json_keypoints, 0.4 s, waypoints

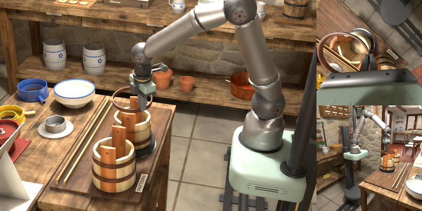R 486 25 239, 0 -11 -99, -71 70 -8, 4. Base. Camera 187 1356 1042, 15 -85 -50, -98 -20 4
{"arm": {"points": [486.2, 38.1, 358.6, 494.8, 17.0, 240.2, 477.9, 33.7, 238.4]}, "base": [0.0, 0.0, 0.000]}

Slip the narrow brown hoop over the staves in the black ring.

{"arm": {"points": [486.1, 34.7, 340.4, 493.1, 15.4, 221.8, 479.0, 29.5, 220.3]}, "base": [0.0, 0.2, 0.000]}
